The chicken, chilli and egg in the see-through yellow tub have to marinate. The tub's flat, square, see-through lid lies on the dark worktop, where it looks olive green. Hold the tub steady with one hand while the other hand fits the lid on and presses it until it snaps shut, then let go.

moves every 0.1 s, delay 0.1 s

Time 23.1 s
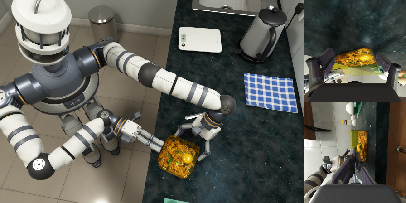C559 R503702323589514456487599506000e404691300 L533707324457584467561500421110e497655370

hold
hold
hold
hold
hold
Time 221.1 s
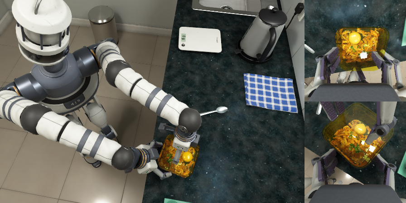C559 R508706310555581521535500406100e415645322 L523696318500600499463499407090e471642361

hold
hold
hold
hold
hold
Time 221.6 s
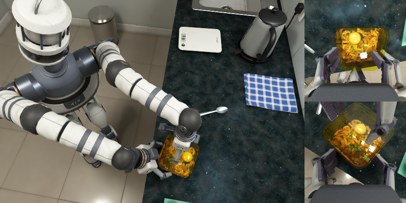C559 R508706310555581521535500406100e415645322 L523696318500600499463499407090e471642361

hold
hold
hold
hold
hold
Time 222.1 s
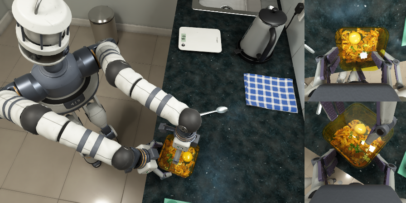C559 R508706310555581521535500406100e415645322 L523696318500600499463499407090e471642361

hold
hold
hold
hold
hold
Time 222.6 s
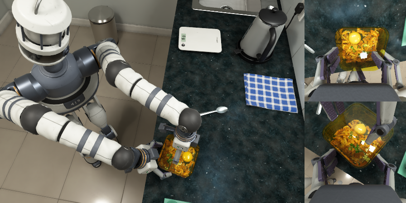C559 R508706310555581521535500406100e415645322 L523696318500600499463499407090e471642361

hold
hold
hold
hold
hold
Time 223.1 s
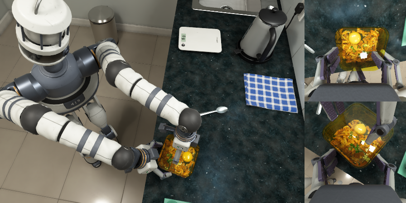C559 R508706310555581521535500406100e415645322 L523696318500600499463499407090e471642361

hold
hold
hold
hold
hold
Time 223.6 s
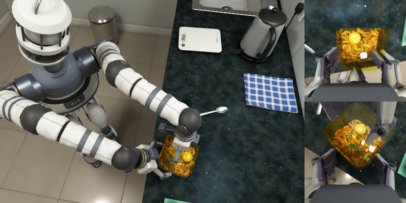C559 R508706310555581521535500406100e415645322 L523696318500600499463499407090e471642361

hold
hold
hold
hold
hold
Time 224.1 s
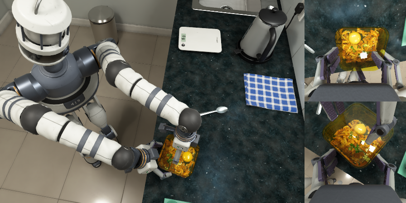C559 R508706310555581521535500406100e415645322 L523696318500600499463499407090e471642361

hold
hold
hold
hold
hold
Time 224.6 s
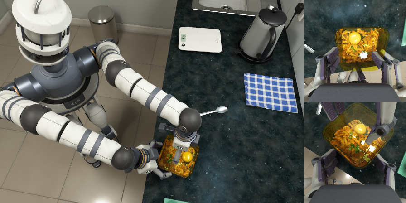C559 R508706310555581521535500406100e415645322 L523696318500600499463499407090e471642361

hold
hold
hold
hold
hold
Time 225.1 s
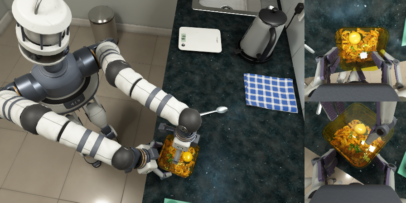C559 R508706310555581521535500406100e415645322 L523696318500600499463499407090e471642361

hold
hold
hold
hold
hold
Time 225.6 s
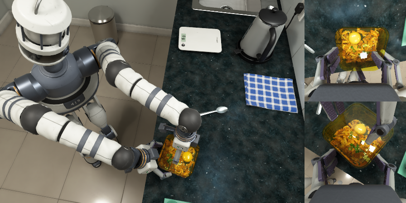C559 R508706310555581521535500406100e415645322 L523696318500600499463499407090e471642361

hold
hold
hold
hold
hold
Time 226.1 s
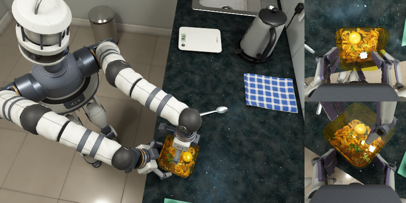C559 R508706310555581521535500406100e415645322 L523696318500600499463499407090e471642361

hold
hold
hold
hold
hold
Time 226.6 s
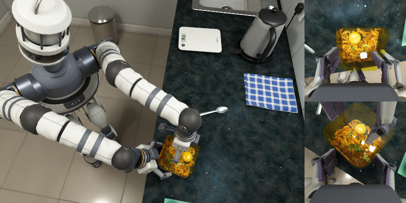C559 R508706310555581521535500406100e415645322 L523696318500600499463499407090e471642361

hold
hold
hold
hold
hold
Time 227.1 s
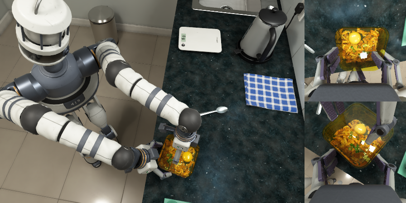C559 R508706310555581521535500406100e415645322 L523696318500600499463499407090e471642361

hold
hold
hold
hold
hold
